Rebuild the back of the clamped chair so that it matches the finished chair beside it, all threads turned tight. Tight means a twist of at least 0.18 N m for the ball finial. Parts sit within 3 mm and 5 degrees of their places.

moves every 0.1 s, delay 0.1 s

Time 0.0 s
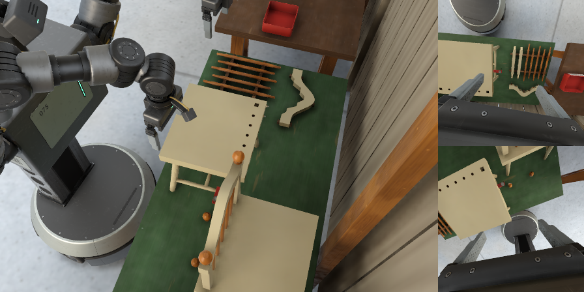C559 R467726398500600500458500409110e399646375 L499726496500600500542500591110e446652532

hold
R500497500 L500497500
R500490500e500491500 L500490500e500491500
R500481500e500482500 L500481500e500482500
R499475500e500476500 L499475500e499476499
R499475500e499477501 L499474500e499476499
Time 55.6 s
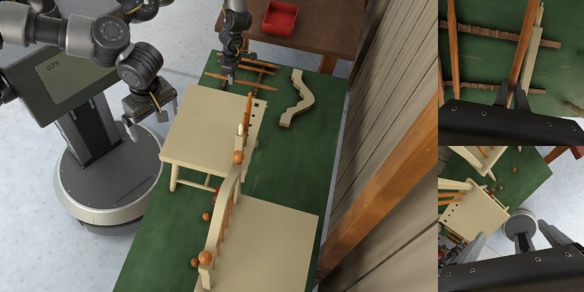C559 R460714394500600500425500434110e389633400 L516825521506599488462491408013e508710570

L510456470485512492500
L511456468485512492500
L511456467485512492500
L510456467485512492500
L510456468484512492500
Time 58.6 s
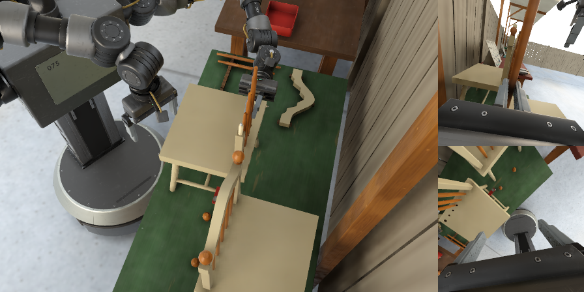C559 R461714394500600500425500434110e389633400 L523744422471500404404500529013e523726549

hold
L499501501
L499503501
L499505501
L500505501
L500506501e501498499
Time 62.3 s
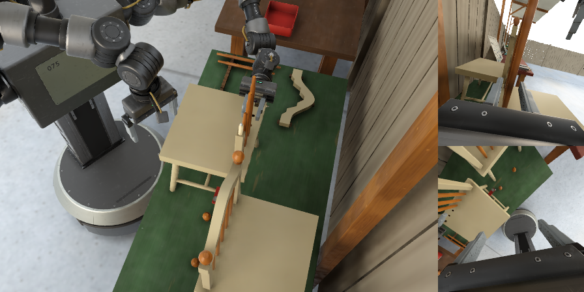C559 R461714393500600500425500434110e389633400 L525753429473502404404499527034e522726551

L509515548514489507500
L505520547515488508500
L503523546515488508500
L502526546515488509500
L502526546515488508500
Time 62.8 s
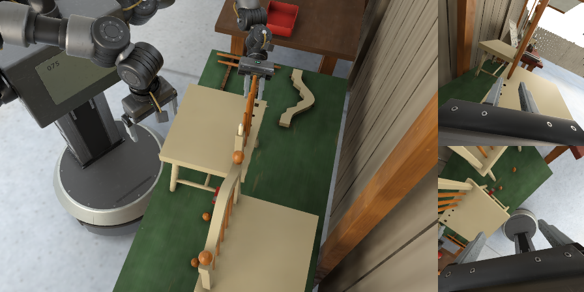C559 R461714393500600500425500434110e389633400 L528762453490523403402482506034e510712567

L502527547515488508500
L501526546515488508500
L501526546515488508500e479479515
L501526548516488508500
L502526548515488508500
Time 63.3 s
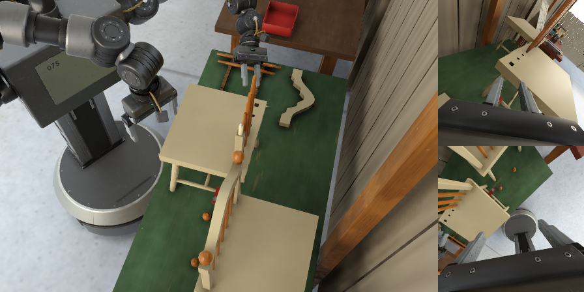C559 R461714393500600500425500434110e389633400 L529775476505546412407470479034e499700576

L501526548515488508500
L500526547515488509500
L501525548515488508500
L501526549516488508500
L500526549516488508500
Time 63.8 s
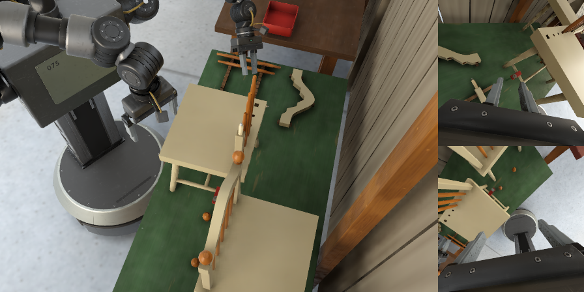C559 R461714394500600500425500434110e389633400 L530788501514569429419467452034e492691580

L500525548515488508500
L500525549515488508500
L499525549515488509500
L499524549515488508500
L499524549515488508500e504501497
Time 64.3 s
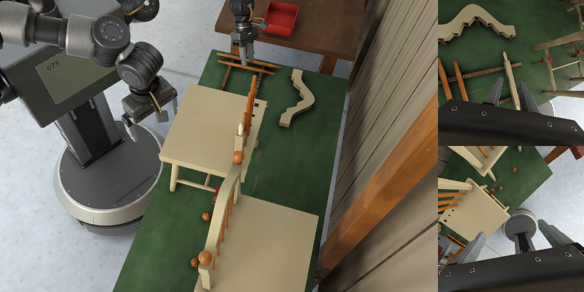C559 R461714394500600500425500434110e389633400 L530801525515586452436471429034e492687579

L499524550516488508500e506505497
L498524550516488508500
L498524550516488508500
L498525549515488508500
L498529544515488508500
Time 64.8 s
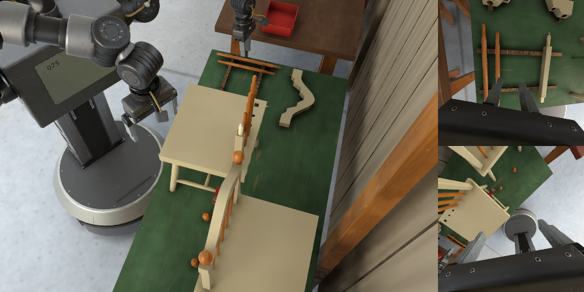C559 R461714394500600500425500434110e389633400 L529813550509597479455485412034e495689577

L497534539515488508500
L498535526513491507500
L499530515509494505500
L499520505
hold
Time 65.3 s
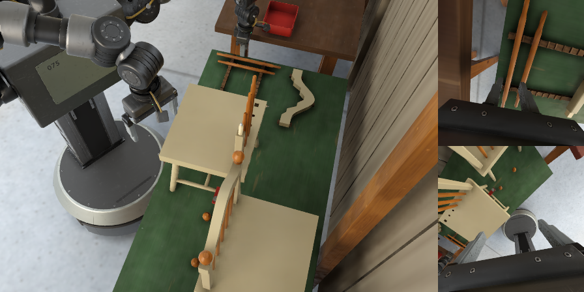C559 R461714394500600500425500434110e389633400 L529829564500600499471499404034e504700572

hold
hold
hold
L501511500501499500500
L501521500
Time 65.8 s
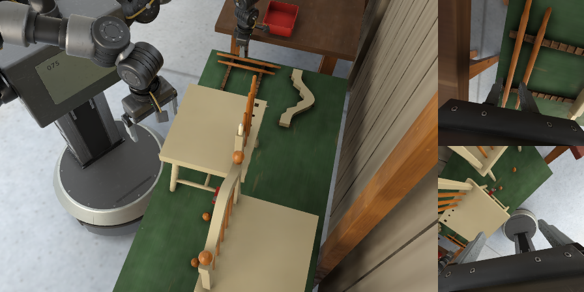C559 R461714394500600500425500434110e389633400 L528830564500600500471500404034e505702572

L501527500
L501526500
L500521500
L499515500
L500508500
